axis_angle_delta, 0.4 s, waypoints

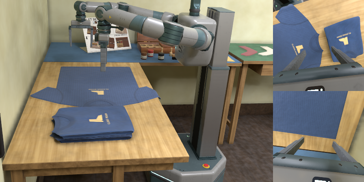R 747 -282 171, 0 0 -100, 100 -1 0, 128. L 631 377 229, 0 0 -100, 11 99 0, 116. Base. Camera 731 1920 710, -16 -91 -37, -99 15 5

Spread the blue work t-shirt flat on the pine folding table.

right position: 0.8 -0.2 -0.9; rotation: -0.44 0.89 -0.08 0.1; gripper: 10.3
left position: 3.4 -0.9 -1.4; rotation: 0.00 -0.02 -1.00 18.3; gripper: 10.3
base: 0.0 0.0 0.0
